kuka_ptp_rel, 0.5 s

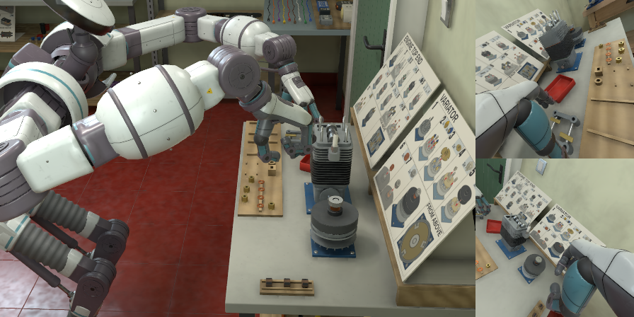R joints -14 105 72 101 99 -71 7, 719 -444 286, 0 0 -100, 94 34 0, 8, tips 24 38 133, 26 79 135, 8 54 93. L joints 124 56 -86 105 88 -55 1, 774 184 54, 0 0 -100, -67 74 1, 119, tips 21 12 152, 30 -127 155, 6 -129 155. Torso joints 274. Base. Camera 686 -1513 896, -5 87 -49, 100 5 -1

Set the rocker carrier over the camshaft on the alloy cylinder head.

R: GRIP(8.3)
L: PTP_REL {A1 -1.01, A2 -0.04, A3 -0.17, A4 -0.03, A5 -0.81, A6 0.82, A7 0.01}
